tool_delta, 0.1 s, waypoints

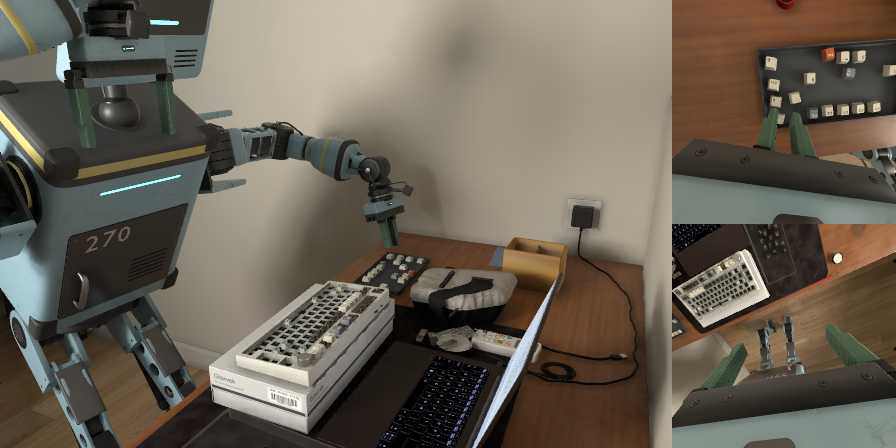R -281 103 737, 1 100 0, -61 0 -79, 110. L 141 518 1403, 21 95 -22, -71 -1 -70, 18. Base. Camera 1319, -1 31 95, 100 2 0

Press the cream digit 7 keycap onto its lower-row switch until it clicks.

R500500500500499500500 L495497510501501497500 B500499500
